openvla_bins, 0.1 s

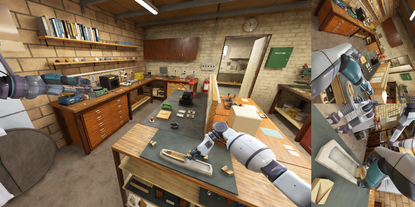R 242 341 759, -51 56 65, -60 31 -74, 31, tips 22 23 153, 22 92 155, 9 55 79. L -272 -74 449, 88 -5 47, 47 -1 -88, 119, tips 21 14 152, 30 -130 154, 6 -130 154. Camera 700, 0 -92 -39

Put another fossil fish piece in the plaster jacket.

126 131 127 129 119 124 33 128 128 128 128 128 128 128 128 128 128 128 128 128 128 128 255 128 128 128 128 128 128 128 128 128
